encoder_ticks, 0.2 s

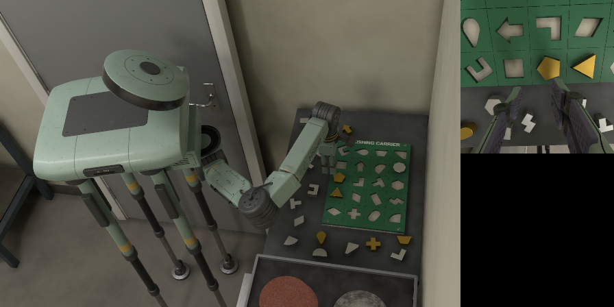R joints 64 108 -75 118 -68 95 74, 630 -12 73, 0 0 -100, -30 -95 0, 42. Torso joints 600. Base. Camera 557 -1157 1578, -14 63 -76, 98 -2 -19
2781,3271,1196,3386,1279,3123,2891,42,600,0,0,2048

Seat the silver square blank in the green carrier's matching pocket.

2760,3283,1218,3437,1303,3114,2988,42,601,0,0,2048
